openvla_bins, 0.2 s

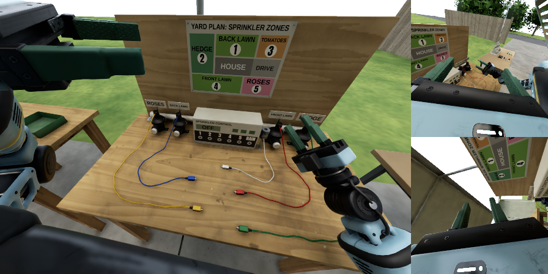R 248 -32 371, -42 -87 26, -23 38 90, 44. L -88 -109 160, 94 -17 30, 33 70 -63, 110. Base. Camera 544, 0 -72 -69

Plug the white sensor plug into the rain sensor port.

119 139 152 103 123 142 103 128 128 128 128 128 128 255 128 128 128
